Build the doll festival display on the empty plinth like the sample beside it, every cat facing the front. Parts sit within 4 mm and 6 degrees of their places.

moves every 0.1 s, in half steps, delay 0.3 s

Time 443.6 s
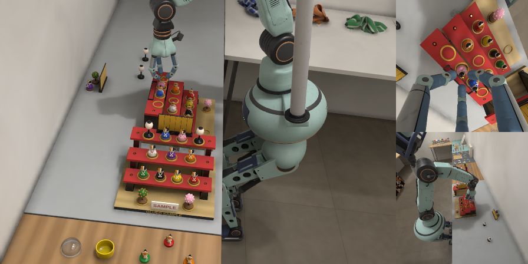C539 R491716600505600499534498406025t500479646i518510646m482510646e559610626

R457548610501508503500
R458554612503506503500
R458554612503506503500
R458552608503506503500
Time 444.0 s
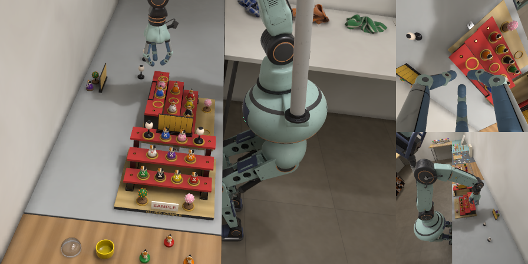C539 R483719622504600499530498405026t500479646i518510646m482510646e554612630

R461550601502506505500
R466548588500506504500
R476546566501504503500
R483546545
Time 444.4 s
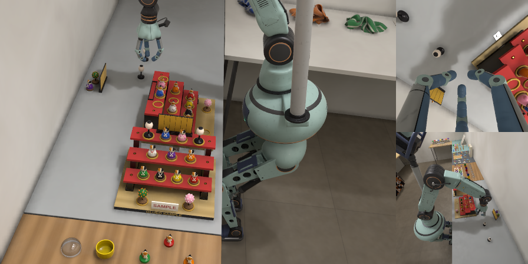C539 R475728643502600499526499403026t500479646i518510646m481510646e545617636

R490538522502502501500
R496530509
R499518502
R500510500
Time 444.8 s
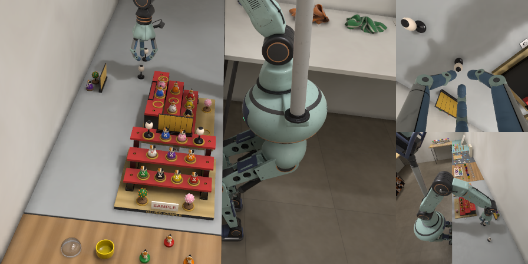C539 R469740659501600499523499403026t500479646i518510646m481510646e536625642

hold
R500502500
hold
hold
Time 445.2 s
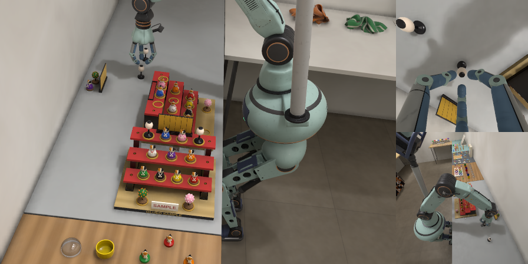C539 R469743659500600500522500402026t500479646i518510646m481510646e535627643

Rt500492500i507504500m494504500
hold
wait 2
R498504499
R495510496502500501500
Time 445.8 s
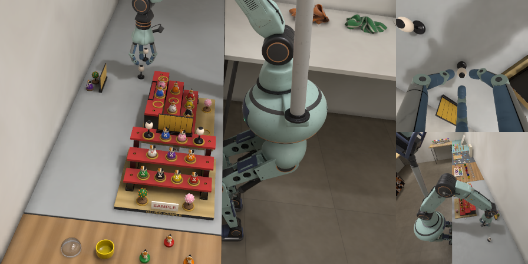C539 R469743659500600500522500402038t500472646i523513646m477513646e534627643

R495520496
R497530497
R501532498
R500526500499500502500
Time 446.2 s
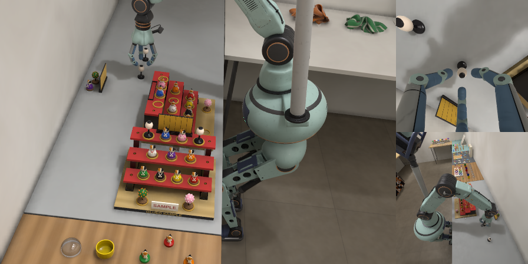C539 R468745659500600501522501402041t500471646i525514647m475514646e533628643

R500516500
R500510500
R500506500
R500504500
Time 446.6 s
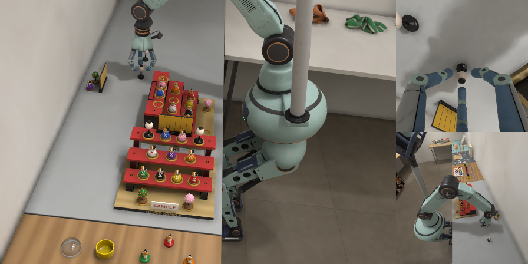C539 R468751659499600500522500402041t500471646i525514647m475514646e531630643

hold
hold
hold
Rt500510500i490494500m509495500
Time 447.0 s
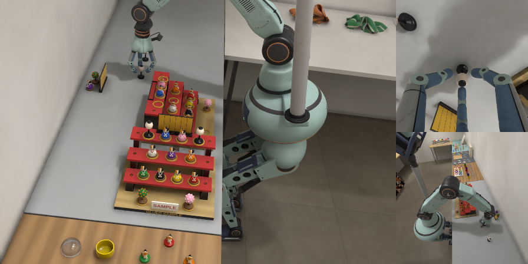C539 R468752659499600500522500402041t500471646i525514647m475514646e530631643

hold
Rt500511500i490495500m509495500
Rt500502499i496498498m504498498
Rt500503500i498499499m503498500
Rt500502499i496497498m503499499
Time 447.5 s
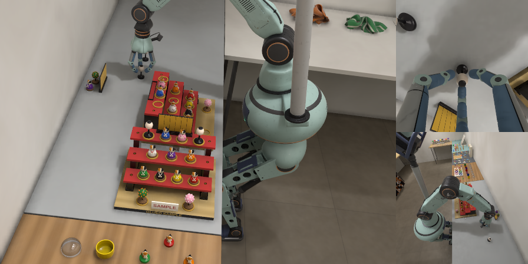C539 R468752659499600500522500402024t500480646i517510647m482510646e530631643

Rt500505498i493495497m506496497
Rt500505497i491494496m507496496
R501494498
R501482498t500506498
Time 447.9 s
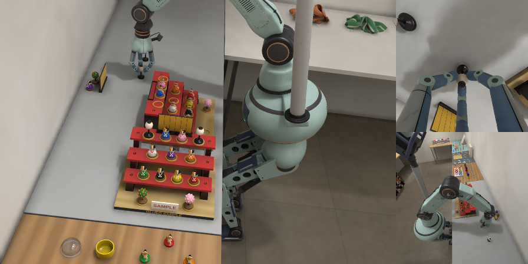C539 R468752659499600500522500402019t500482646i515509646m485509646e530631643

R506466492m507497497
R510450482
R519438467500498500500i492494496m507496497
R528426447500496500500t500506497
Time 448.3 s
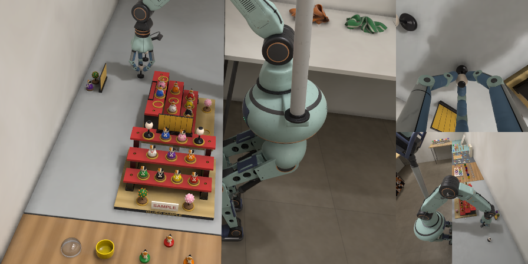C539 R468750658499600500522500402017t500483645i514508646m486508645e531630643

R536418433t500507497i491494495m508495496
R541410420498496499500i490494495m509495496
R546412415499494497500t500508496i489493494m509495495
R551416409
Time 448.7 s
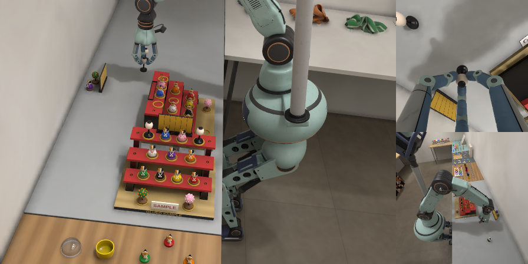C539 R473735649499600501524501403017t500483646i514508646m486508645e544618637

R551432407498496499500
R550456406498494499500
R545482417
R536504433498496499500
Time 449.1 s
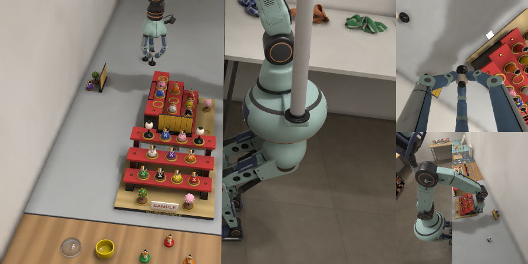C539 R483716630499600501527501404016t500483645i514508646m487507645e561609631

R523518458
R511524479t500506498i491494496m507496497
R503522493t500505498i493495496m505497497
R499512497i493495497
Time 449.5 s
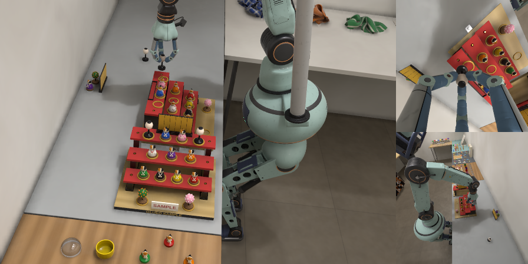C539 R492714614498600500530501405016t500483645i514508646m487507645e566607629

R500506500
hold
R500500500
hold
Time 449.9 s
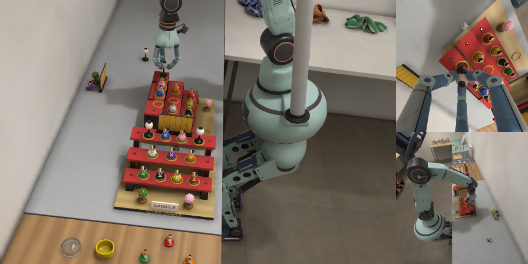C539 R492717612499600500530500405017t500483646i515508646m486508645e564608629

hold
hold
R502506501503500497500
R502512501504498495500
R500512500504498495500
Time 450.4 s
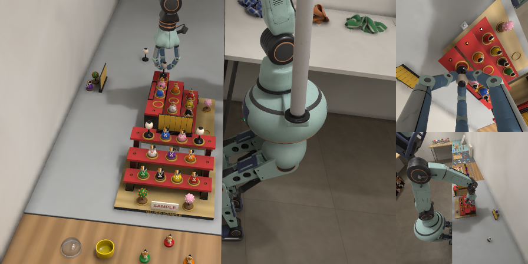C539 R493718612499600499530500405017t500483646i515508646m486508645e564608629

R500510500
R499508497
R497508497
R498508499
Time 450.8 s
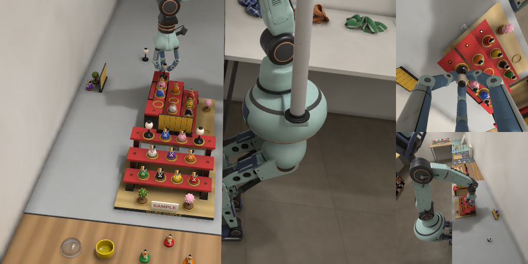C539 R493720612502600502531502405017t500483646i515508646m486508645e562609628

R500506500
R502504501
hold
hold
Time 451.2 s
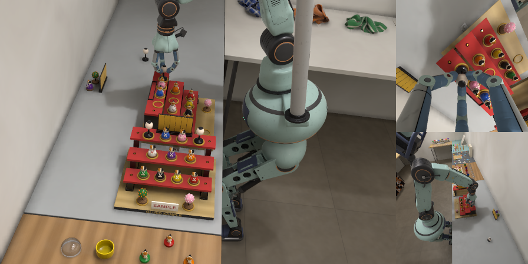C539 R493722612501600502531502405017t500483646i515508646m486508645e561609628

hold
Rt500503499i497497498m503499499
Rt500501500i499500500m501500500
Rt500498500i502501500m498501500
Rt500496500i503502500m496502500
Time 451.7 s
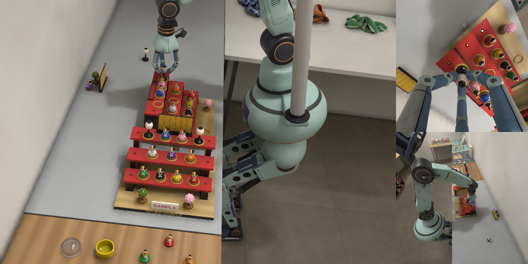C539 R493722612501600502531502405017t500483646i515508646m486508645e561609628

Rt500489500i510506500m491505500
Rm491505501
Rt500494500m493504501
hold
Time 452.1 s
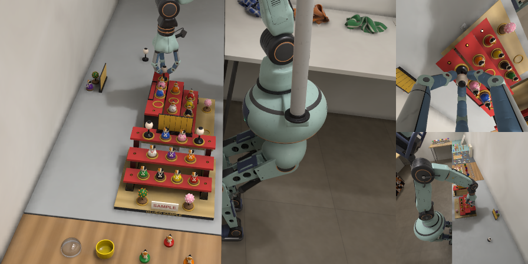C539 R493722612501600502531502405027t500477646i519511647m482510645e561609628

R500494500
R500482500
R498464504
R497446507
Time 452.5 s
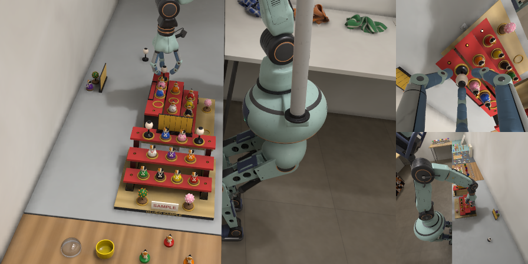C539 R493722612502600502531502405041t500471646i525515647m476514646e561609628

R490450533500502500500
R479472569500506500500
R470500600500508500500
R464526618500506500500
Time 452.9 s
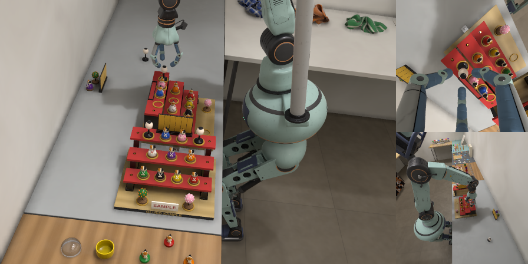C539 R492712615501600502530502405042t500471646i526515647m476514646e565607629

R464542624499506502500
R464548624499508502500
R464548624501508503500
R463548626502508501500
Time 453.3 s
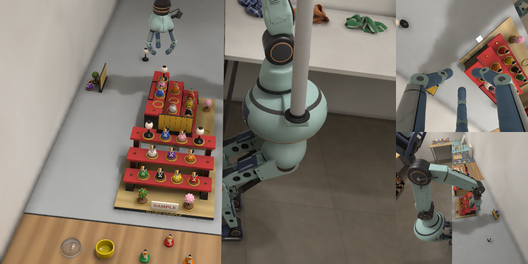C539 R485716639501600501525501403042t500471646i526515647m476514646e559610633

R464548624500508500500
R462548623501508503500
R464546618501506503500
R469542606501506503500
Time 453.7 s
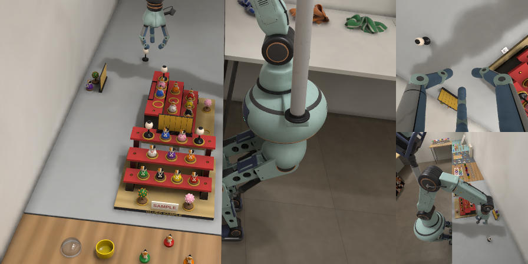C539 R477726666501600500520500402042t500471646i526515647m476514646e546617643

R474542589501506503500
R481544564
R488542538502502501500
R495536517
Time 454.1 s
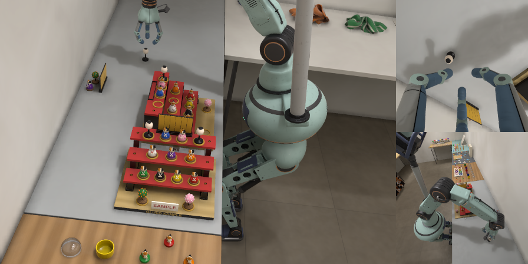C539 R471735689500600499515499401042t500471646i526515647m476514646e536628654

R498524506
R499516502
hold
R500504500
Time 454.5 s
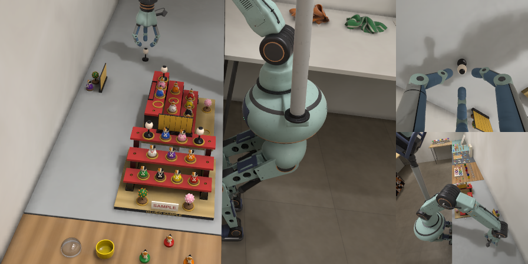C539 R469743695500600500514500401042t500471646i526515647m476514646e532633658

hold
hold
hold
R503512499
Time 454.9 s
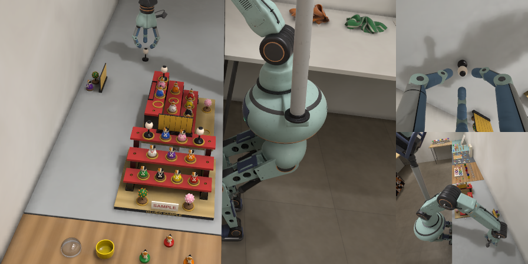C539 R469744695500600500514500401042t500471646i526515647m476514646e532634659

R503526497
R501532498498502499500
R500530500
R500522500500500500500
R500514500
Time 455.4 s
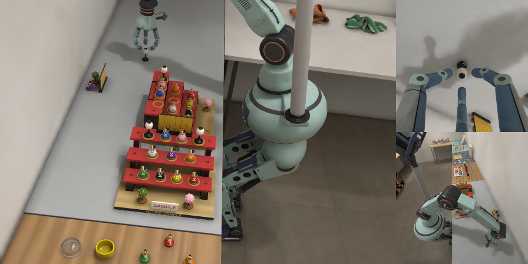C539 R469747695500600500514500401042t500471646i526515647m476514646e531635659

R500508500
hold
R500502500
hold
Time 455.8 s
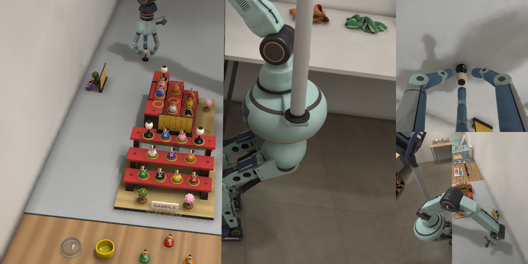C539 R469751695500600500513500401042t500471646i526515647m476514646e530637660

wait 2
Rt500511501i489494500m509495501
hold
Rt500508500i492495499m507496500
Rt500505498i494496497m506496497
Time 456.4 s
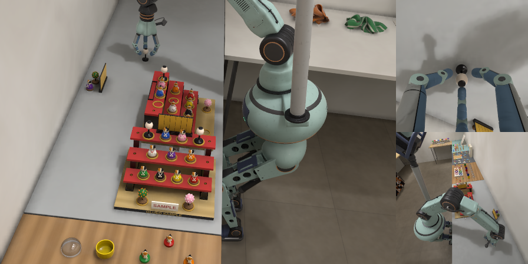C539 R469752695500600500513500401041t500472646i525515647m476514646e529637660

Rt500503500i497498500m503498500
Rt500504499i496497499m504498499
Rt500507497i492495496m508496496
Rt500508496i490494494m509495495
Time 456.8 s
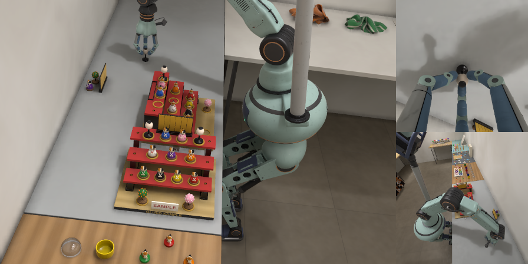C539 R469752695500600500513500401019t500482646i515509646m485508646e529637660

R500494500t500505497i493496496m506497497
R501482498i494496497m505497498
R503466488t500505498i493495497
R506452476t500506498m507496497
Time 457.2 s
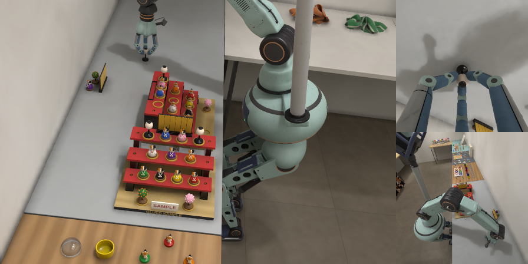C539 R469752695500600500513500401017t500484646i514509646m486508646e530637660

R508438457500498500500i492495496
R511428435500496500500m506497497
R516428413
R519432395498496499500i493494496m505499498
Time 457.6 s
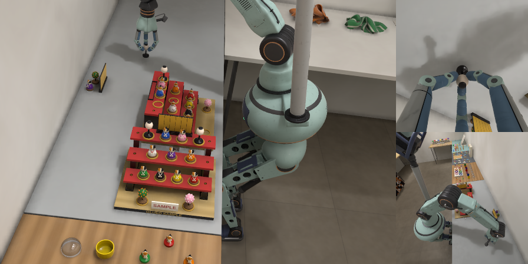C539 R470743691500600500513500401016t500484646i515509646m487507646e534630655

R521436385499494497500t500506497i492493495
R522440379499494497500i492492495m506498497
R520442378498496499500t500507497i491492495
R521442376498494499500
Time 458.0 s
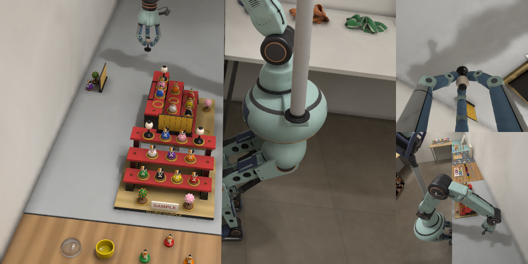C539 R473728671500600500516500401016t500484646i514509646m487507645e544619643

R523444377i490492494m507498497
R523444377498496499500t500508497
R520444378498494499500
R520444378498494499500
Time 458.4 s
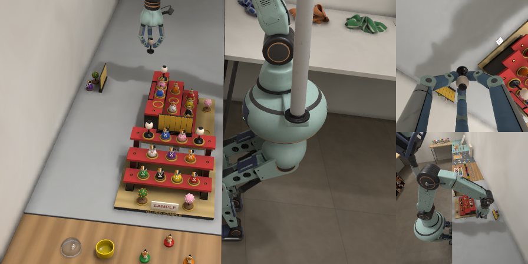C539 R478715644500600500520500402016t500484646i515509646m488507645e556611634

R522456374499494497500t500507497i491492495m506498497
R522476368499494497500
R521496365498494499500t500506497i492492495m505499498
R521508365
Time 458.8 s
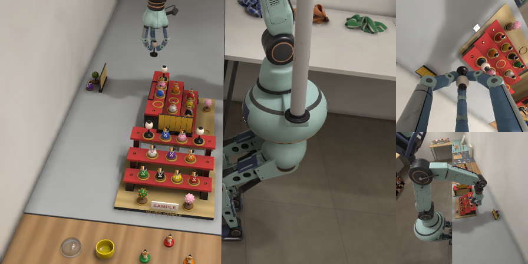C539 R483703618500600500524500403015t500484646i515509646m488507645e563608629

R522520374498496499500
R520534389498494499500
R513544414
R509554445t501507497i491491495
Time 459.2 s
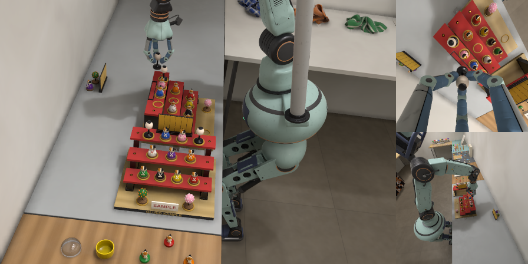C539 R488703589500600500527500404016t500484646i515509646m488507645e560610622

R504554471
R500540489498498499500
R502524496
R501514498
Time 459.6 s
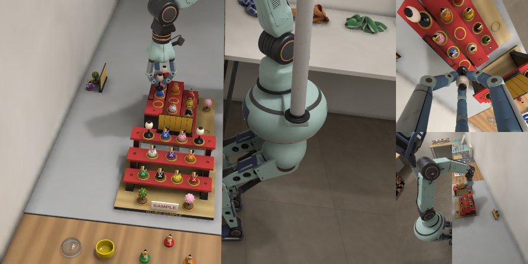C539 R490711574500600500529500404016t500484646i515509646m488507645e556612617

R500506500
hold
R500500500t501507497m503499499
hold
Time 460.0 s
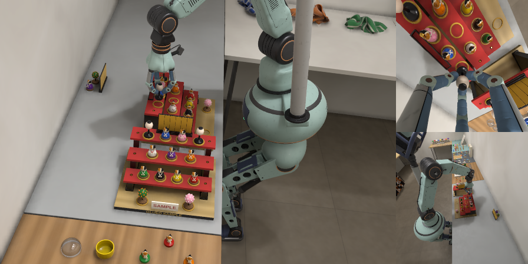C539 R491718572501600499530499405016t500484646i515508646m488507645e554614615

hold
hold
R500506500
R502512501
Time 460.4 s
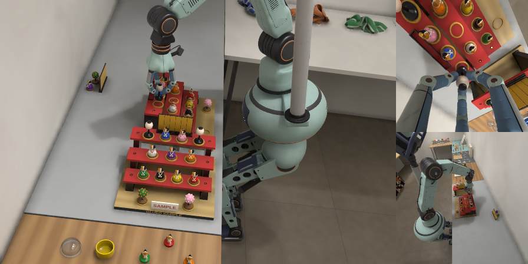C539 R491718572501600499530499405016t500484646i515508646m488507645e554614615

R501514503500502500500
R499512502
R500510500
R500510500
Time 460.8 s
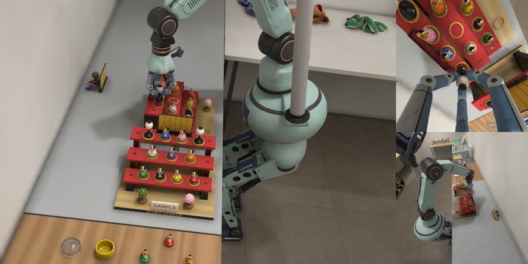C539 R491720572501600499530499405016t500484646i515508646m488507645e553614615

R501508498
R499508497t501506497m502499499
R499508497
R500508500
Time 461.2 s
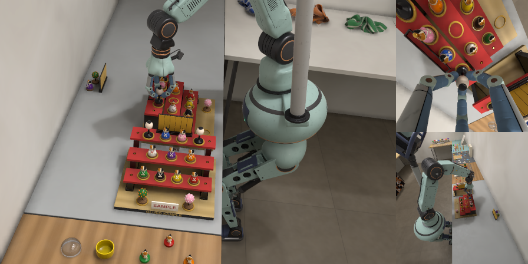C539 R491722572501600499530499404016t500484646i515508646m488507645e552615615

Rt501508497i490491494
Rt501508496i489491493m504499498
hold
Rt501508497i491491494m504499499
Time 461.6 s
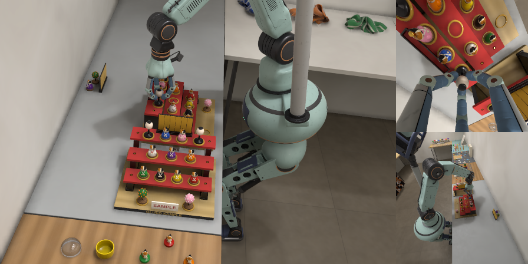C539 R491723572501600499530499404016t500484646i515508646m487507645e552615614

Rt501506498i493493496m503499499
Rt500502500i498498499m501500500
Rt500499500i501500500m499501500
Rt500497500i503501500m497502500
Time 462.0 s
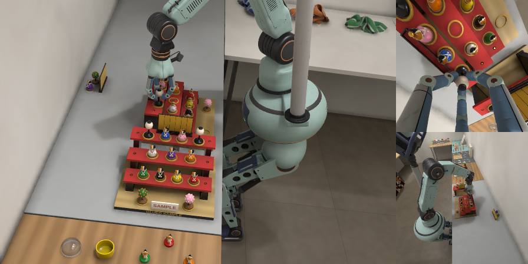C539 R491723572501600499530499404016t500484646i515508646m487507646e552615614

Rt500495500i504502500m495503500
Rt500490500i508504500m492505501
Rt500493500i506504500m493504501
Rm495503501
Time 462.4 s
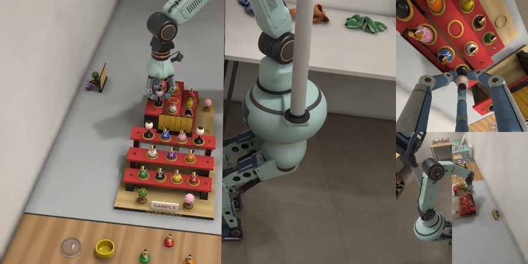C539 R491723572501600499530499404022t500480647i517510646m485509646e552615614

Rm497502500
hold
R500498500
R500488500
R498476499
